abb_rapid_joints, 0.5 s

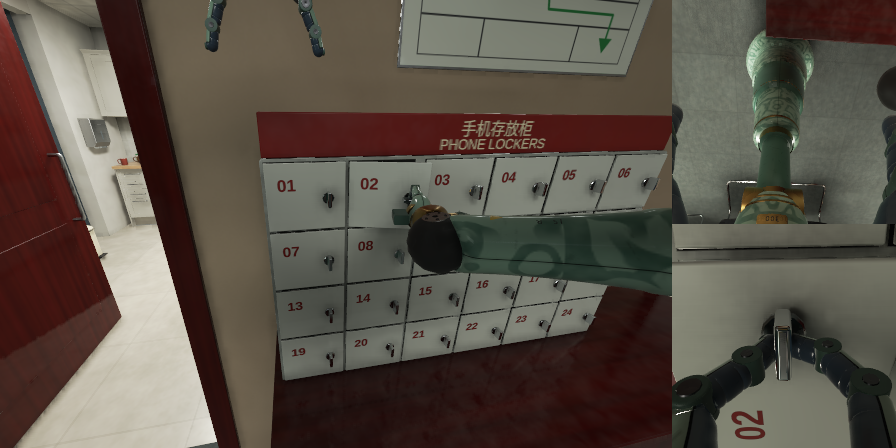R joints 42 44 -69 95 -40 -65 -80, 517 -225 1275, 96 -28 0, -1 -4 -100, 0, tips 0 -6 95, 0 5 95. L joints 113 13 -92 73 -70 99 -28, 413 -4 1471, 0 0 -100, 0 -100 0, 83, tips 0 50 96, 0 -49 97. Torso joints 726. Camera 122 -18 1395, 92 -17 -36, -18 -98 0
T_ROB_R: MoveAbsJ [41.8,44.2,-68.8,94.9,-40.0,-64.9,-79.9], vmax, fine, tool0;
T_ROB_R: g_MoveTo 0.1;
T_ROB_R: Set_thumb [0.0,-5.9,95.2];
T_ROB_R: Set_index [0.0,5.1,95.4];
T_ROB_L: MoveAbsJ [112.6,12.9,-91.9,73.3,-69.8,99.2,-28.3], vmax, fine, tool0;
T_ROB_L: g_MoveTo 83.2;
T_ROB_L: Set_thumb [0.0,49.7,96.4];
T_ROB_L: Set_index [0.0,-49.3,96.7];
Set_torso [726.2];

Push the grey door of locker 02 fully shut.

T_ROB_R: MoveAbsJ [45.5,49.0,-71.1,87.7,-47.6,-42.3,-66.8], vmax, fine, tool0;
T_ROB_R: g_MoveTo 0.0;
T_ROB_R: Set_thumb [0.0,24.1,66.8];
T_ROB_R: Set_index [0.0,-30.5,50.4];
T_ROB_L: MoveAbsJ [112.6,13.0,-91.9,73.5,-69.8,99.1,-28.2], vmax, fine, tool0;
